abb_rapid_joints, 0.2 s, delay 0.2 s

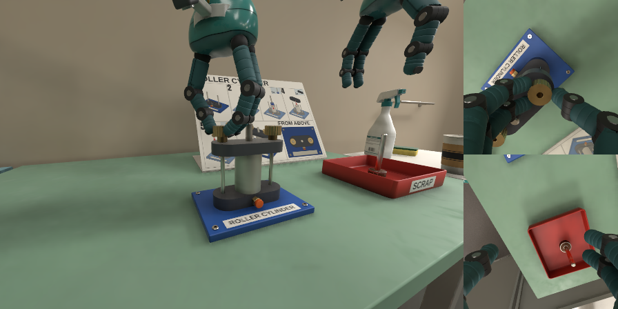R joints 124 75 -76 98 111 -100 49, 495 -228 210, 1 1 -100, 100 7 1, 90, tips 0 -54 145, 12 53 147, -12 53 146. L joints 142 48 -100 106 -61 73 142, 427 21 131, 0 1 -100, 45 89 0, 19, tips 0 19 146, 12 -17 147, -12 -16 147. Torso joints 409. Base. Head 1 13. Camera 193 2 140, 97 2 -22, 2 -100 0
T_ROB_R: MoveAbsJ [124.3,75.1,-75.5,98.3,110.6,-100.1,49.3], vmax, fine, tool0;
T_ROB_R: g_MoveTo 89.9;
T_ROB_R: Set_thumb [0.0,-54.0,145.5];
T_ROB_R: Set_index [11.5,53.1,146.6];
T_ROB_R: Set_middle [-11.5,52.9,146.4];
T_ROB_L: MoveAbsJ [142.2,47.8,-100.3,106.0,-61.0,73.1,142.0], vmax, fine, tool0;
T_ROB_L: g_MoveTo 18.8;
T_ROB_L: Set_thumb [0.0,19.3,145.7];
T_ROB_L: Set_index [11.5,-17.4,147.1];
T_ROB_L: Set_middle [-11.5,-15.7,146.8];
Set_torso [409.0];
Set_base [0.0,0.0,0.0];
Set_head [1.4,12.8];

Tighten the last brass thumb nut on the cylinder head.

T_ROB_R: MoveAbsJ [124.3,75.1,-75.5,98.4,110.6,-100.1,49.3], vmax, fine, tool0;
T_ROB_R: g_MoveTo 90.3;
T_ROB_R: Set_thumb [0.0,-54.8,145.1];
T_ROB_R: Set_index [11.5,52.5,146.2];
T_ROB_R: Set_middle [-11.5,52.5,146.5];
T_ROB_L: MoveAbsJ [140.1,48.2,-97.6,106.1,-62.6,75.0,124.5], vmax, fine, tool0;
T_ROB_L: g_MoveTo 0.4;
T_ROB_L: Set_thumb [0.0,-3.0,135.5];
T_ROB_L: Set_index [11.5,-2.1,140.1];
T_ROB_L: Set_middle [-11.5,-1.2,140.5];
Set_base [0.0,-0.1,0.0];
